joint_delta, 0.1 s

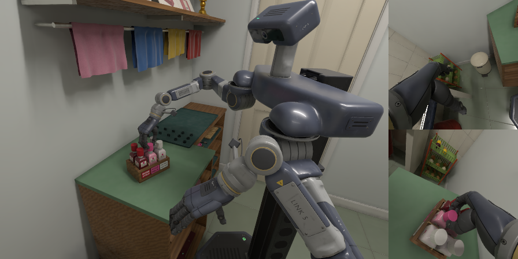R joints 63 92 -102 96 105 -43 -23, 501 -217 169, 0 0 -100, 66 75 -1, 24, tips 15 27 124, 23 65 125, 6 66 125, -10 43 56, -22 42 51. L joints 100 61 -55 144 78 -102 27, 293 294 264, 0 0 -100, -100 0 0, 96, tips 15 12 123, 21 -106 124, 4 -106 125, -13 -107 122, -28 -104 102. Torso joints 582. Base. Camera 335 617 678, -6 -89 -45, -100 4 4

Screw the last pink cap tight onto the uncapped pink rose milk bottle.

R492575434564365596806485t504525492i498486495m500489496r500500500l501499501 L498503504500504499503500 T499 B500500500
